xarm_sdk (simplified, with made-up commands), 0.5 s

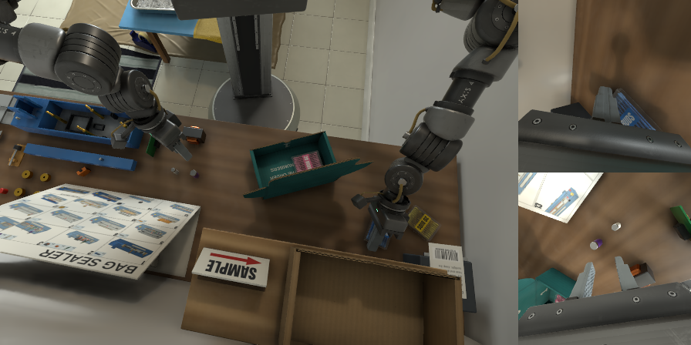R 492 -183 873, 25 18 -95, -63 -72 -30, 36. L 763 306 802, 74 -19 -65, -62 17 -76, 0. Base. Camera 718 28 1456, -26 -1 -97, 6 100 -3
right.set_servo_cartesian([491.9, -183.3, 872.8, -162.3, -3.8, -42.2])
right.set_gripper_position(282)
left.set_servo_cartesian([762.6, 305.5, 801.7, -130.2, 0.3, -104.9])
left.set_gripper_position(0)
base.move(0.0, 0.0, 0.0)

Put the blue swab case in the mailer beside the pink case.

right.set_servo_cartesian([492.5, -183.2, 872.5, -162.4, -3.8, -42.2])
left.set_servo_cartesian([768.1, 304.7, 821.5, -130.7, 0.1, -105.0])
base.move(0.1, 0.0, 0.0)
